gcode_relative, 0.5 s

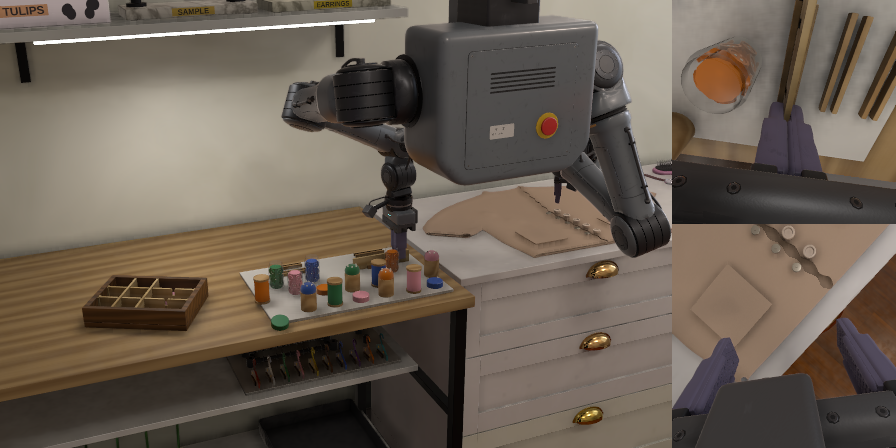R 307 -471 149, 36 -31 -88, -64 -77 0, 94. L 425 -18 34, 0 -1 -100, 100 -3 0, 4. Camera -1267 833 812, 87 -35 -35, -38 -92 -2

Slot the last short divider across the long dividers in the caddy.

T2 G91 G1 X0.5 Y3.7 Z23.9 A0.0 B0.0 C0.0 S0.0
